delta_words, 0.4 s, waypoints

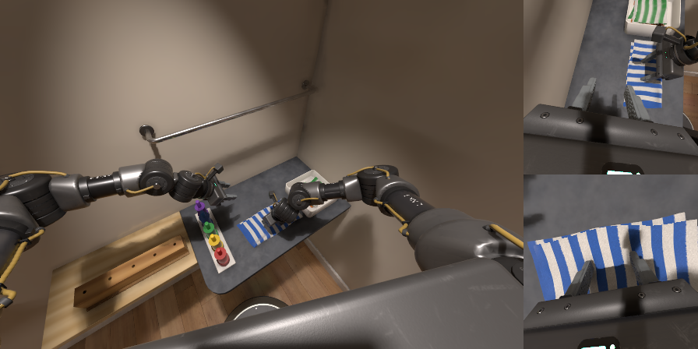R 40 756 391, -24 91 33, 80 0 59, 63. L -126 566 408, 47 75 46, 52 18 -83, 49. Base. Head -11 49. Camera 773, 0 75 66, 100 0 0

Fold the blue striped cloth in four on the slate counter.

R down 3 close 4 L away 1 tipaway 0 B500500500
